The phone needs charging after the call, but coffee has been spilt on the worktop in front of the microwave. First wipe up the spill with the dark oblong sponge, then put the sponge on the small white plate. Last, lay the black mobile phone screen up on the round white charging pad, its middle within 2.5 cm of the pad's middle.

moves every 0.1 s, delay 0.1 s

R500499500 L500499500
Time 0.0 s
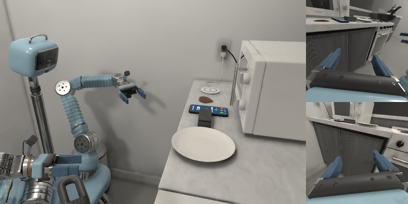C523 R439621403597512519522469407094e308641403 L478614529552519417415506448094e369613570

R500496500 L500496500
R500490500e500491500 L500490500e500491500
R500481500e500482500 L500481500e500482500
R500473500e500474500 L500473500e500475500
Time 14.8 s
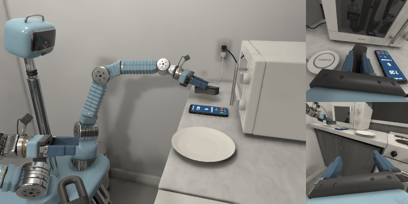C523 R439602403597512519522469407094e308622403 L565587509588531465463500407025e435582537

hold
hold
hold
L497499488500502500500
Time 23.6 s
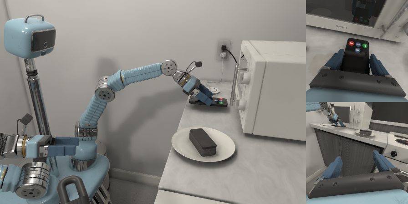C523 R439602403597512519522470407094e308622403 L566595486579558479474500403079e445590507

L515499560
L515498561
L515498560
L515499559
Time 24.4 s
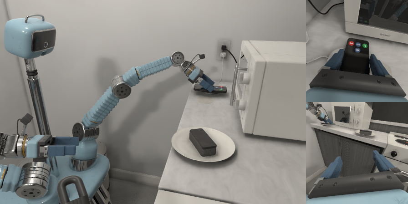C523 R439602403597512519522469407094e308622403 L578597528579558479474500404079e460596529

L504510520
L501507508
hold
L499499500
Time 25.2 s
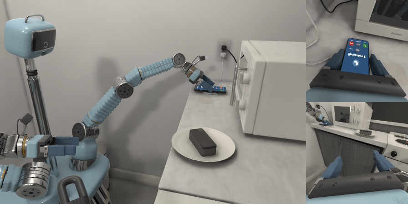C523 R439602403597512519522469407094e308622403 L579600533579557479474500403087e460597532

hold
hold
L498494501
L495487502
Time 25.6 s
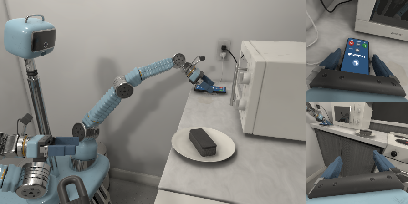C523 R439602403597512519522469407094e308622403 L579599533579557479474500403094e460597532

L487479503500500501500
L477474503500501502500
L466474504501502503500
L456477504502504504500
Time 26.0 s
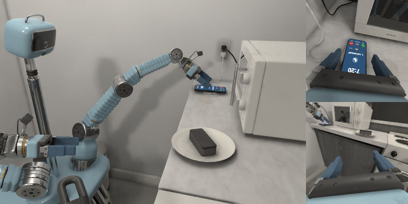C523 R439602403597512519522469407094e308622403 L572592534578559478473500404094e457594533

L451480503502505505500
L449482503502505506500
L455484503501504506500e471484504
L465488503501503505500
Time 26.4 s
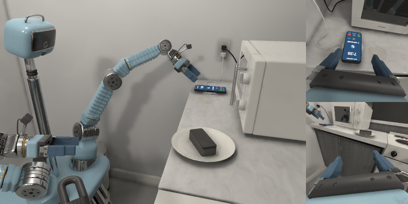C523 R439602403597512519522469407094e308622403 L552585536572565475467500406094e443586535

L477492502
L489496501
L496497501500500501500
hold
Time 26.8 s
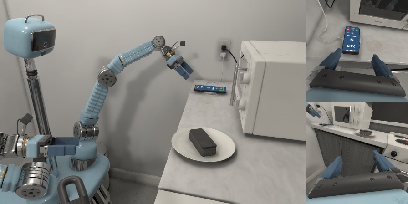C523 R439602403597512519522469407094e308622403 L548583536570567474466500406094e439584536

hold
L499499500
hold
hold
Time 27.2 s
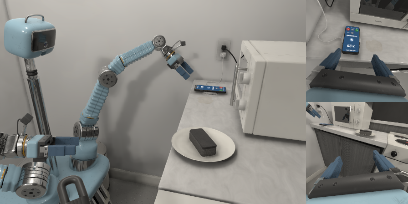C523 R439602403597512519522469407094e308622403 L548584536570567474466500406094e440584536

hold
hold
hold
hold
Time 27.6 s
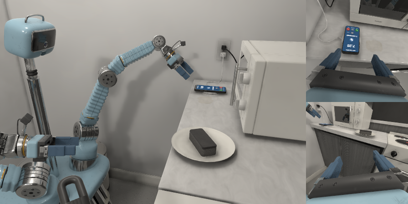C523 R439602403597512519522469407094e308622403 L548584536570567474466500406094e440584536

hold
hold
hold
hold
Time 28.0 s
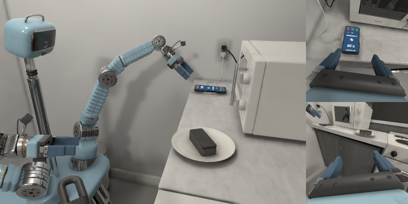C523 R439602403597512519522469407094e308622403 L548584536570567474466500406094e440584536

hold
hold
hold
hold
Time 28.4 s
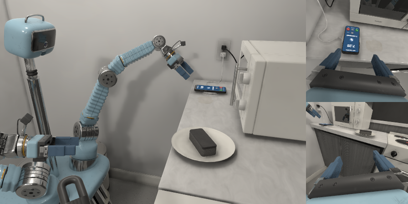C523 R439602403597512519522469407094e308622403 L548584536570567474466500406094e440584536

done
